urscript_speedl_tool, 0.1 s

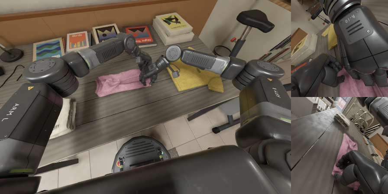R 32 484 338, -5 100 -1, -98 -5 -19, 20, tips 15 27 124, 21 62 125, 4 62 126, -13 64 121, -28 64 109. L 11 484 449, -5 100 -3, -89 -6 -45, 17, tips 15 -30 125, 21 -63 125, 4 -61 125, -13 -62 122, -28 -64 109. Base. Head -12 52. Camera 1241, 3 89 45, 100 -4 0

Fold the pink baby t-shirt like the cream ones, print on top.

speedl(in_tool([0.000, 0.008, 0.000, 0.00, 0.00, 0.00]), a=5) # right
rq_move(223) # right
set_thumb([0.000, 0.018, 0.001]) # right
set_index([0.000, -0.014, 0.001]) # right
set_middle([0.000, -0.019, 0.000]) # right
set_ring([0.000, -0.013, 0.000]) # right
set_little([-0.001, -0.016, 0.000]) # right
speedl(in_tool([0.006, 0.008, -0.001, 0.00, 0.00, 0.00]), a=5) # left
rq_move(234) # left
set_thumb([-0.001, -0.016, -0.004]) # left
set_index([0.000, 0.012, 0.000]) # left
set_middle([0.000, 0.015, 0.000]) # left
set_ring([0.000, 0.016, 0.000]) # left
set_little([0.000, 0.017, 0.000]) # left
set_base([0.000, 0.000, 0.00])
set_head([0.00, 0.00])
